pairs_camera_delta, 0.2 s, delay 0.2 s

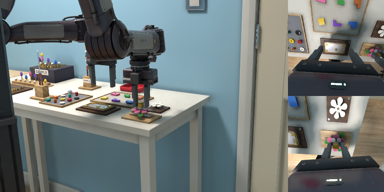R -10 25 1262, 3 96 27, 91 9 -42, 31. L -157 -50 1387, 4 96 26, 83 12 -55, 86. Base. Camera 410, -3 -96 -26

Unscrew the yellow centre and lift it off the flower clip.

R: position x=-1 y=+0 z=-1 rotation rx=+1.5 ry=+50.2 rz=+14.0 | L: position x=+0 y=+0 z=+0 | base forward=+0 left=+0 turn_left=+0.0
